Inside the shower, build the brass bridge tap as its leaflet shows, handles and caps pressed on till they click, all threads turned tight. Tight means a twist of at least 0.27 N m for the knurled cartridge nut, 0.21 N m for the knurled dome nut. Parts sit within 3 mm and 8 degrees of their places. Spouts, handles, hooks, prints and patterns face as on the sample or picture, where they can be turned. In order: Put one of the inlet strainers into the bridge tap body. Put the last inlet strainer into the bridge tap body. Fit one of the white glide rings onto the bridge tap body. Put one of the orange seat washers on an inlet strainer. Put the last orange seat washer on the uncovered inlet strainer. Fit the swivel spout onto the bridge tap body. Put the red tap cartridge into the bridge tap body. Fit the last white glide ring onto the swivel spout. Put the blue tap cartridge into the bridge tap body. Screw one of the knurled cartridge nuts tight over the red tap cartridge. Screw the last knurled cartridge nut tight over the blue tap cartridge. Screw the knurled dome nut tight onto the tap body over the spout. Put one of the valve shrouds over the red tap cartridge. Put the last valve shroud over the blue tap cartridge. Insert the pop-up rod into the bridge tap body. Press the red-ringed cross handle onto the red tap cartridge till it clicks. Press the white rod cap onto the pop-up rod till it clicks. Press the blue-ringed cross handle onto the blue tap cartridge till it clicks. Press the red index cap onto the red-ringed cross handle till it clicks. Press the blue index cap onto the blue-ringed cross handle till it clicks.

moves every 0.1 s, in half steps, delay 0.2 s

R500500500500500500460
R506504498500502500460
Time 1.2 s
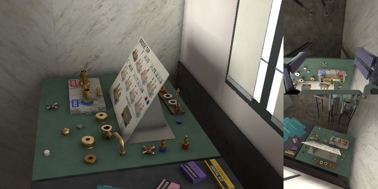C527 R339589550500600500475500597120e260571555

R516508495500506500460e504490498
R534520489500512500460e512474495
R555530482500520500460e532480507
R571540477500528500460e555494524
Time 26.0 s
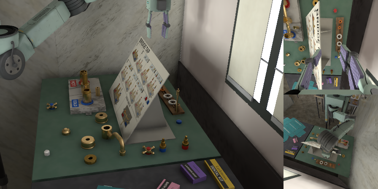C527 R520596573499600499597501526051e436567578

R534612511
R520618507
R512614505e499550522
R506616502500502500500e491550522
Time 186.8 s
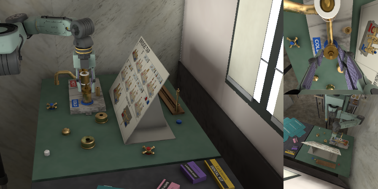C527 R446648556500600500600500506039e370599603

R502500502500612500500e498488500
R502500502500610500500e496480500
R502500502500610500500
R502500502500612500500e506518502
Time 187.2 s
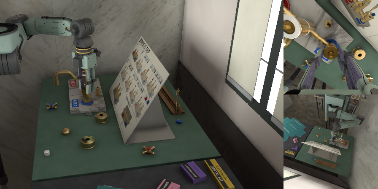C527 R446648557500600500574500433039e370600603

R502500500500612500500
R502500500500610500500e506522500
R502500500500604500500
R502500500500568500500
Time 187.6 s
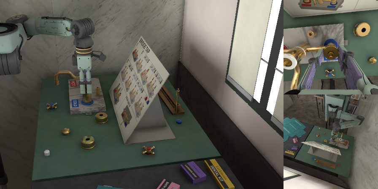C527 R446648557500600500513500401039e370602603

hold
hold
hold
R500500500500500498510
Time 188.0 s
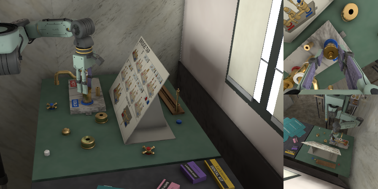C527 R446648557500600500455500410039e371606603

R500500500500500498508
hold
hold
R500500500500474500500
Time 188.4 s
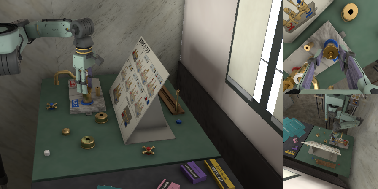C527 R446648557500600500455500411046e371606603

R500500500500430500500e496476500
R500500500500398502500
R500500500500388502500
R500498500500386500500e494474500
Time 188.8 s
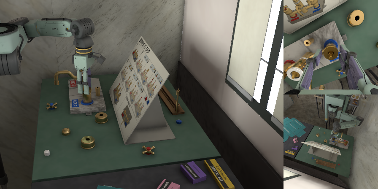C527 R446648557500600500485500401047e370604603

R500500500500386500500
R500500500500386500500e494472498
R500500500500384500500
R500500500500384500500e492468498
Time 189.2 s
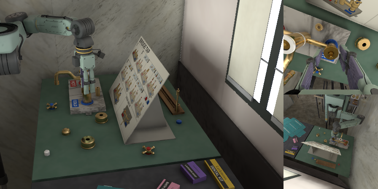C527 R446648557500600500562500421047e370598603

R500500500500386500500
R500500500500384500500e492466496
R500500500500386500500
R500500500500388500500e492468496
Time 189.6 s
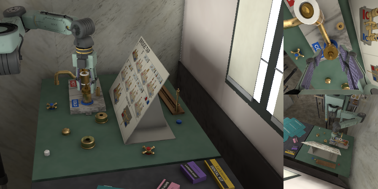C527 R446648557500600500600500493047e369592602

R500500500500386500500
R500498500500386500500e496464492
R500498500500388498500
R500500500500386500500e494462492
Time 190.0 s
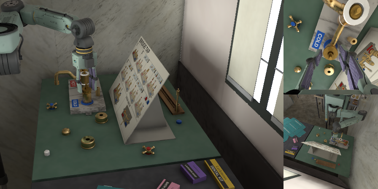C527 R446648557500600500579500561047e368586601

R500500500500384500500
R500500500500388500500e497460488
R500500500500388500500
R500500500500386500500e498494500
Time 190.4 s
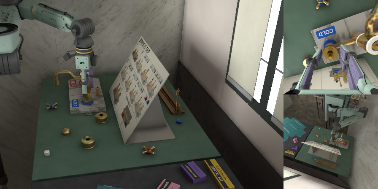C527 R446648557500600500500500600047e367578599

R500500500500386498500
R500500500498386498500e496500500
R500500500500384500500e498504502
R500500500500384500500
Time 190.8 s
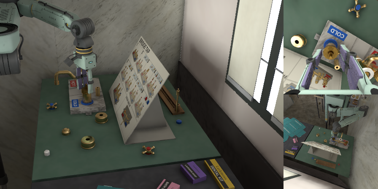C527 R446648557500600500427500569047e367574598

R500500500500386500500e500502502
R500500500500386500500e500502502
R500500500498388500500
R500500500500410500500
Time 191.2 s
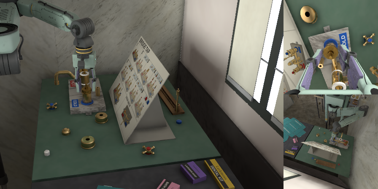C527 R446648557500600500400500492047e367574598

R500500500500454500500
hold
hold
R500500500500502500484
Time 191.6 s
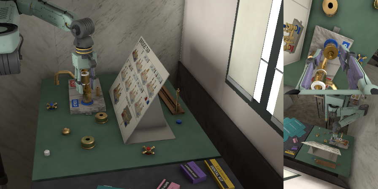C527 R446648557500600500417500444047e367572597

hold
R500500500500500500500
hold
hold
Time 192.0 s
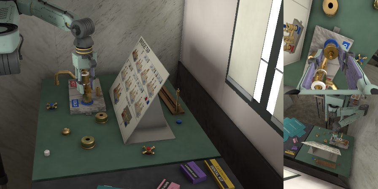C527 R446648557500600500417500445039e367572597

hold
hold
hold
hold
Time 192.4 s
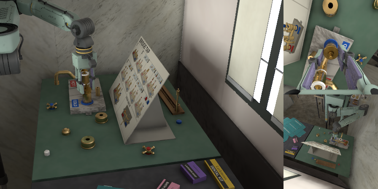C527 R446648557500600500417500444039e367572597

hold
R500500500500544500500
R500500500500588500500e500528510
R500500500500608500500
R500500500500612500500
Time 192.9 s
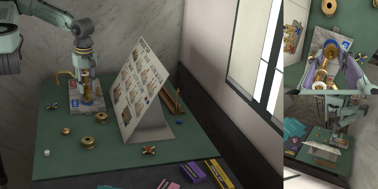C527 R446648557500600500415500447039e367573597

R500500500500612500500e501536512
R500500500500610500500
R500500500500610500500
R498500500500610500500e504532506
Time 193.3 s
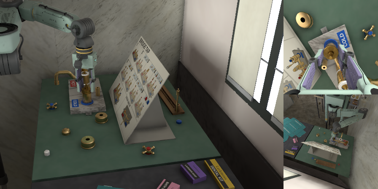C527 R447648557500600500405500530039e367581600

R498500502500610500500
R498500502500612500500e500530506
R500500502500610500500
R500500502500608500500e504528504
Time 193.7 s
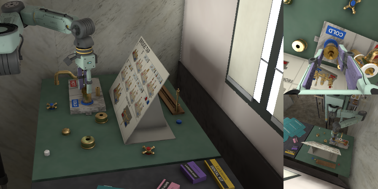C527 R447648557500600500455500589039e368588601

R500500502500610500500
R500500502500610500500e500524504
R500500502500610500500
R500500502500610500500
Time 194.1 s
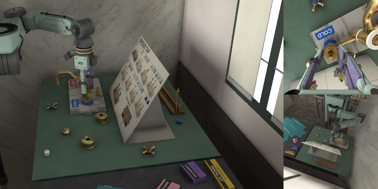C527 R446648556500600500532500595039e369594602

R500500502500608500500e502524502
R500500502500608500500
R500500502500610500500e496490500
R500500502500610500500e496480498
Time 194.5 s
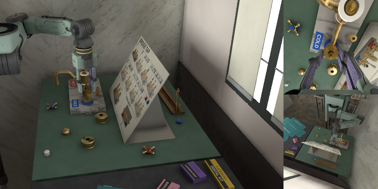C527 R446648556500600500590500543039e370600603

R502500502500610500500
R502500502500610500500e502518502
R502500502500610500500e496488500
R502500502500610500500e496480500
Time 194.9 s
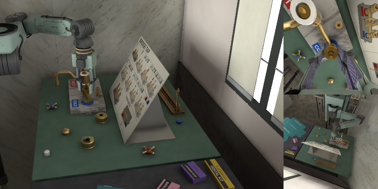C527 R446648557500600500594500467039e370600603

R502500502500610500500
R502500502500604500500e504518502
R502500500500568500500
R502500500500528500500
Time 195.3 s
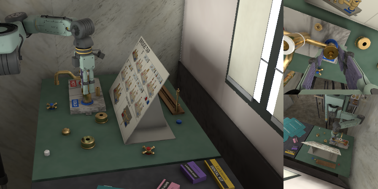C527 R446648557500600500543500410039e370599603

hold
hold
R502500500500520500500
R502500500500536500500
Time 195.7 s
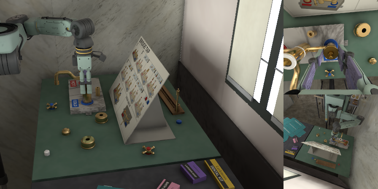C527 R446648557500600500514500401039e370601603

R502500500500532500500
R500500500500518500500
hold
hold
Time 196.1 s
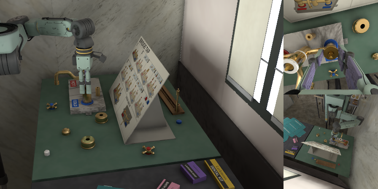C527 R446648557500600500501500400039e371602603

R500500500500506500511
hold
hold
hold
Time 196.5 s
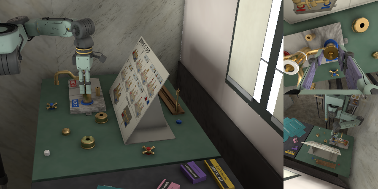C527 R446648557500600500499500400040e371603603

hold
hold
R500490500
R500480500
R500466500e500472500
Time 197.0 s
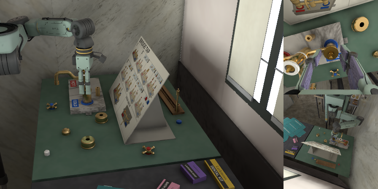C527 R446648557500600500497500400050e371603603

R498458500e494450498
R498460500e492446496
R500472500e492456496
R502488500e496478498
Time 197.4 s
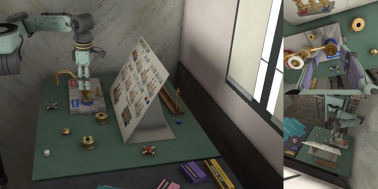C527 R446642557500600500497500400050e370597603

hold
hold
hold
B495501500
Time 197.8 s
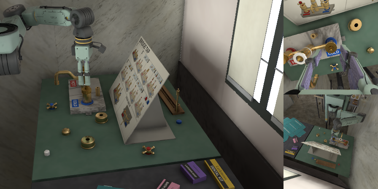C527 R446638557500600500497500400050e370591602

B483502500
B468504500
B458505500
B458505500
R500500500 B469504500
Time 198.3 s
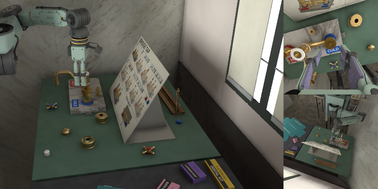C527 R440638556499600500497500400050e363591601

B486502500
R502502500500500500500
hold
hold
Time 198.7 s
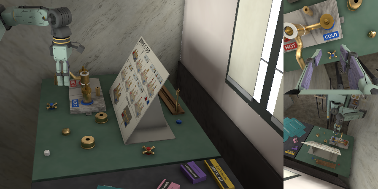C527 R426638554500600500497500400050e350591600

hold
hold
R500500498500498500494
R500500490500492500500
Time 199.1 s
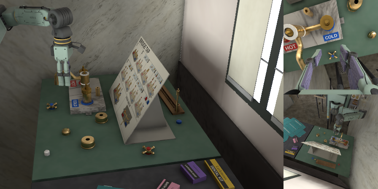C527 R427638554500600500497500400050e350591600

R503502478500482500500
R508510458500466500500
R513516438500450500500e550466500
R513520423500438500500e566454497
